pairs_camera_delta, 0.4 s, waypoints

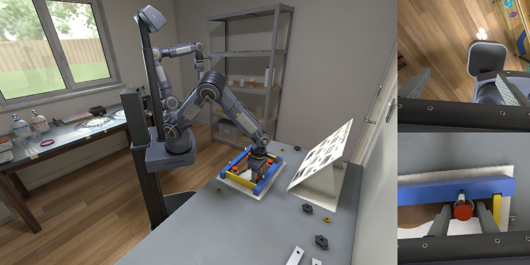R 282 221 872, 7 90 44, -67 37 -65, 43. L 11 -408 1363, 6 89 44, 21 42 -88, 110. Base. Camera 653, -6 -89 -44

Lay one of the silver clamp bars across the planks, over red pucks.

R: position x=-8 y=-42 z=-29 rotation rx=+0.0 ry=+0.9 rz=+0.4 | L: position x=+0 y=+0 z=+0 rotation rx=+0.0 ry=+0.0 rz=-0.1 | base forward=+0 left=+0 turn_left=+0.0
